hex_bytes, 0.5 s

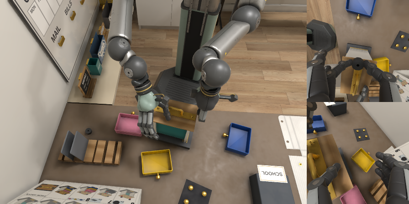R 1 669 293, 32 78 -53, -59 -27 -76, 88, tips 0 -53 145, 23 52 147, 0 52 147, -23 52 146. L 159 663 343, 0 100 0, -20 0 -98, 22, tips 0 21 144, 23 -81 144, 0 -19 146, -23 -77 145. Base. Camera 1661, -3 86 51, 100 3 0

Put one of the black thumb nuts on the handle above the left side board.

7FE7FF8038008008004E98008008008008008008008008008008008006BE8537E98097FE398F12800800800800800800800800800800800800800800800
